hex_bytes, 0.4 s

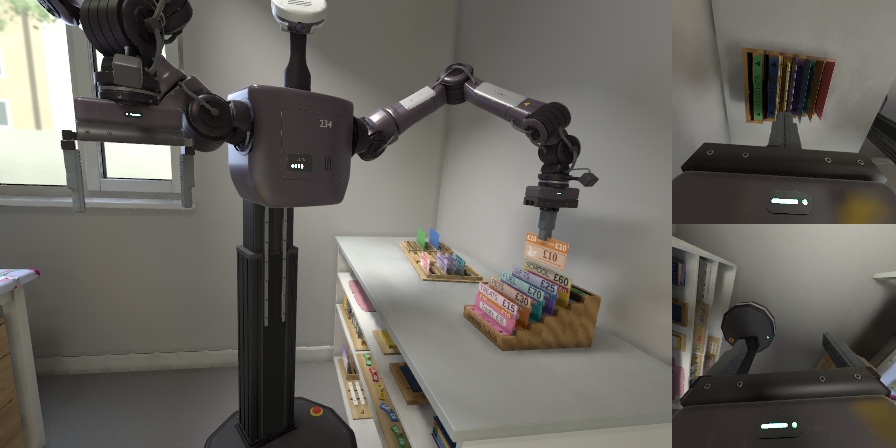R -259 64 432, 0 100 0, -81 0 -59, 110. L 531 162 805, 0 100 0, -99 0 -14, 0. Base. Camera 1198, 1 19 98, 100 -4 0

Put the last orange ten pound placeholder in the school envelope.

8018028018008008000007FF7AE9B27FC7FC81DFFF800800800
